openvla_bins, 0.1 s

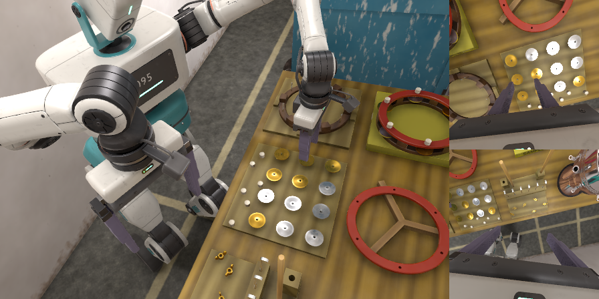R -102 110 580, 11 64 76, -69 60 -40, 128. L 221 -6 906, 11 64 76, -49 70 -51, 56. Base. Camera 820, -11 -64 -76

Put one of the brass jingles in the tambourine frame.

128 128 128 128 128 128 255 130 131 141 127 125 124 112 128 128 128
